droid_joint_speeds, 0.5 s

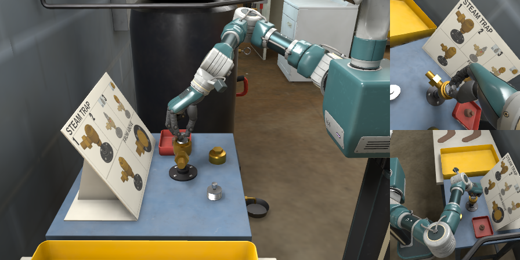R joints 115 43 -110 119 -110 63 -110, 520 -55 143, -1 0 -100, 98 22 0, 7, tips 15 35 125, 24 56 126, 6 58 125, -10 43 56, -22 42 51. Torso joints 636. Base. Camera 493 847 619, -1 -89 -46, -100 1 -1

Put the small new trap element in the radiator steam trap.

[-0.03, 0.00, -0.02, 0.01, -0.05, -0.01, 0.03, 1.00, -0.001, -0.005, 0.002, 0.001, 0.004, 0.002, 0.001, 0.004, 0.002, 0.000, 0.000, 0.000, 0.000, 0.000, 0.000, 0.000, 0.000, 0.000, 0.000]
